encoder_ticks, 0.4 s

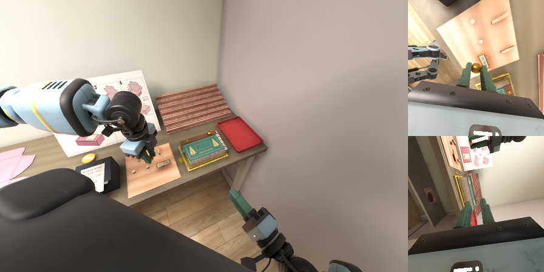R joints 73 46 -98 130 -64 -35 14, 373 4 91, 56 83 -1, -1 1 100, 22. L joints 132 71 -111 131 -93 80 156, 386 315 108, 1 0 -100, 99 13 1, 21. Torso joints 376. Base. Head 22 47. Camera 199 30 518, 63 25 -73, 37 -93 0
2875,2569,935,3522,1325,1651,2203,22,3555,2859,782,3533,992,2963,3826,21,376,0,0,2048,2297,2582

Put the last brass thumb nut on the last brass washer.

2880,2570,935,3528,1334,1650,2196,22,3533,2655,798,3330,1039,2928,3893,0,373,0,0,2048,2296,2582
